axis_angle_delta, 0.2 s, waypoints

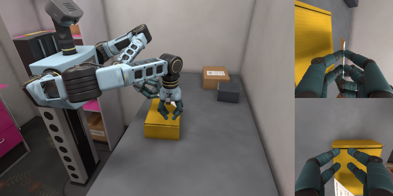R 538 -99 913, 0 0 -100, -100 -5 0, 14, tips 18 -15 131, 19 15 131, -19 15 131, -19 -15 131. L 476 4 960, 88 5 -48, 48 2 88, 0, tips 19 6 130, 19 -5 131, -19 -6 130, -19 5 131. Base. Camera 621 -690 1342, -25 83 -50, 97 25 -7

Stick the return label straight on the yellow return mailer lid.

right position: 0.0 0.0 0.0; gripper: 1.4; thumb: 0.0 0.0 0.0; index: 0.0 0.0 0.0; middle: 0.0 0.1 0.0; ring: 0.0 -0.1 0.1
left position: -0.6 -0.1 -4.7; rotation: 0.01 -0.70 -0.72 0.2; gripper: 0.1; thumb: 0.0 -1.5 -0.7; index: 0.0 2.3 -1.3; middle: 0.0 2.0 -1.2; ring: 0.0 -2.3 -1.3
base: 0.0 0.0 0.0
